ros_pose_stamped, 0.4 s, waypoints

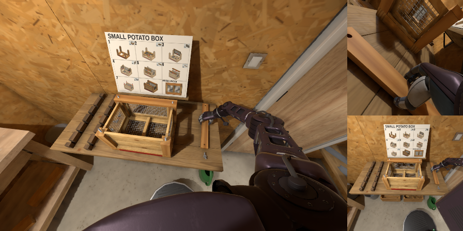R 492 -312 17, 4 -2 -100, 35 94 -1, 38, tips 14 14 104, 18 65 105, 3 65 105, -11 65 102, -23 62 92. Base. Head -11 54. Camera 123 -18 700, 57 -11 -81, -20 -98 0
pose: {position: {x: 0.4925, y: -0.3119, z: 0.0174}, orientation: {x: 0.176, y: 0.984, z: -0.008, w: 0.021}}
gripper: {position: 0.0384}
thumb: {thumb_x: 0.0135, thumb_y: 0.0139, thumb_z: 0.1044}
index: {index_x: 0.0176, index_y: 0.0648, index_z: 0.1053}
middle: {middle_x: 0.0032, middle_y: 0.0651, middle_z: 0.1052}
ring: {ring_x: -0.0107, ring_y: 0.0651, ring_z: 0.1020}
little: {little_x: -0.0233, little_y: 0.0617, little_z: 0.0916}
base: {forward: 0.0000, left: 0.0000, turn_left: 0.000}
head: {pan: -0.199, tilt: 0.950}

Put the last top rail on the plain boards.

pose: {position: {x: 0.4928, y: -0.3118, z: 0.1029}, orientation: {x: 0.172, y: 0.985, z: -0.007, w: 0.026}}
gripper: {position: 0.0234}
thumb: {thumb_x: 0.0148, thumb_y: 0.0402, thumb_z: 0.0971}
index: {index_x: 0.0174, index_y: 0.0491, index_z: 0.1023}
middle: {middle_x: 0.0033, middle_y: 0.0556, middle_z: 0.1032}
ring: {ring_x: -0.0105, ring_y: 0.0623, ring_z: 0.1016}
little: {little_x: -0.0233, little_y: 0.0606, little_z: 0.0916}
